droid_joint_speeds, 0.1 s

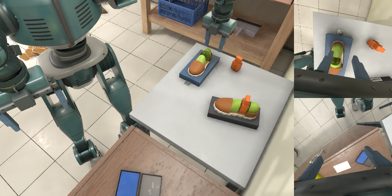R joints 96 48 -79 131 -77 99 -95, 317 -153 242, 0 0 -100, 0 100 0, 110. L joints 79 112 -94 119 87 -75 -64, 244 500 101, 0 -1 -100, 95 31 0, 49. Torso joints 416. Base. Camera 715 -63 675, -54 28 -79, 52 85 -5

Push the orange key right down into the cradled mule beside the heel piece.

[0.00, 0.03, 0.01, 0.03, 0.01, 0.00, 0.00, 0.00, -0.05, -0.68, 0.11, -1.03, 0.15, -0.04, -1.01, 0.55, 0.000, 0.000, 0.000, 0.00]
